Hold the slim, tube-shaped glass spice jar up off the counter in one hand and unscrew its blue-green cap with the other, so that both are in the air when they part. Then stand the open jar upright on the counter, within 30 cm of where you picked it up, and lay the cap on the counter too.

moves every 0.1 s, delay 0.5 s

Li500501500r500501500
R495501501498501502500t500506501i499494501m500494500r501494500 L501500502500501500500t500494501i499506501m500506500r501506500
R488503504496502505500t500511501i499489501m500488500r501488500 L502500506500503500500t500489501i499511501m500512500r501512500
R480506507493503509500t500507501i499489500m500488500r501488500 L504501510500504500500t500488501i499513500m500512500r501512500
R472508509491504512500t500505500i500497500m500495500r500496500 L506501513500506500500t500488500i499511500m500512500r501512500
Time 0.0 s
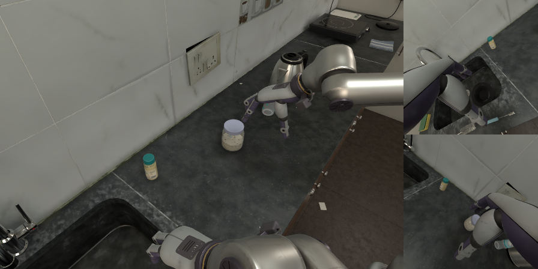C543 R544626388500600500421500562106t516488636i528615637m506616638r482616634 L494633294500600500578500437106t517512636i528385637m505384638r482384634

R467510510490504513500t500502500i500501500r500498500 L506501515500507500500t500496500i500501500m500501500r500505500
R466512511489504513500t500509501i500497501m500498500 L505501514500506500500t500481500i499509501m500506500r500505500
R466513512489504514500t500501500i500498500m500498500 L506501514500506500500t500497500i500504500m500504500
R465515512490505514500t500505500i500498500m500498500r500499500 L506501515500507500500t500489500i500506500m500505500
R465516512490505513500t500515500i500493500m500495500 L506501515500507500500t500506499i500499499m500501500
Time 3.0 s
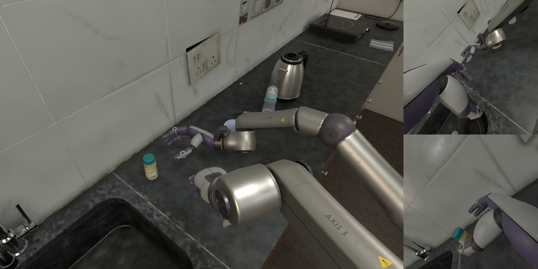C543 R472665403414521454453500588085t516501637i527601638m506602638r484603634 L507635328500600500536500407073t517493636i527404638m505404638r484403634

R478518491t500505500i500495500m500495500r500495500
R477520490t500501500r500497500
R479520490t500509500i499493500m500497500
R482518491t500501500i500499500m500499500
R485515493m500499500
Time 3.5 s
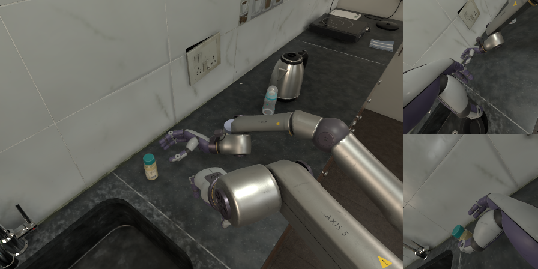C543 R467669401414521454453500588066t517510637i526592638m506594638r484595634 L507635328500600500536500407073t517493636i527404638m505404638r484403634

R488512495
R492508497
R496505498
hold
hold
